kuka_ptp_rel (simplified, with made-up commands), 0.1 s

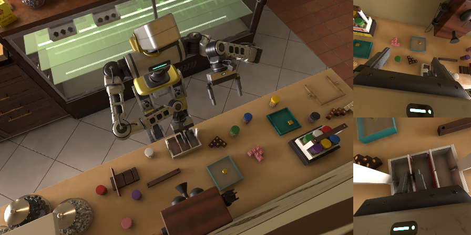R joints 77 16 -99 115 -147 93 101, 434 0 37, 66 0 -76, 1 -100 0, 16. L joints 93 46 -48 123 -109 110 60, 442 189 347, 71 -4 -70, -6 -100 0, 110. Torso joints 426. Base. Camera 852 -161 1165, -45 13 -89, 39 92 -7

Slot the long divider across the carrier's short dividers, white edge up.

R: PTP_REL {A1 0.73, A2 0.07, A3 0.96, A4 0.58, A5 1.09, A6 0.77, A7 -0.39}
